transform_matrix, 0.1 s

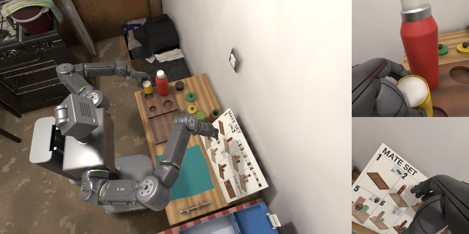R 568 -14 314, 0 0 -100, 100 0 0, 81, tips 13 -10 103, 18 89 104, 3 90 105, -11 90 102, -24 88 86. L 299 446 114, 22 -41 -88, -89 -45 -1, 46, tips 12 -11 105, 20 -69 106, 5 -71 105, -9 -36 47, -18 -35 43. Base. Camera 417 -397 1300, 3 44 -90, 99 -14 -4
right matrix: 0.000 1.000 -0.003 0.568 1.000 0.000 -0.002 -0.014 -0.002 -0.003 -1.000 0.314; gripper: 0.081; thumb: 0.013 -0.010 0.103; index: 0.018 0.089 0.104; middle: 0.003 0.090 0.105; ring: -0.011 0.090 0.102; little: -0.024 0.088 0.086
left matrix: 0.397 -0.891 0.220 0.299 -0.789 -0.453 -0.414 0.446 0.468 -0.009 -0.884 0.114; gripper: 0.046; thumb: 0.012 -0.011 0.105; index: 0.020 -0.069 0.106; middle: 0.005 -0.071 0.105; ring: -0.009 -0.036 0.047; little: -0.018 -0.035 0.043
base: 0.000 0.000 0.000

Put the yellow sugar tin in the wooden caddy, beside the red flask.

right matrix: 0.000 1.000 -0.003 0.568 1.000 0.000 -0.002 -0.014 -0.002 -0.003 -1.000 0.315
left matrix: 0.349 -0.917 0.192 0.296 -0.808 -0.398 -0.435 0.418 0.475 -0.004 -0.880 0.099; gripper: 0.031; thumb: 0.015 -0.041 0.097; index: 0.019 -0.053 0.103; middle: 0.005 -0.054 0.102; ring: -0.009 -0.036 0.046
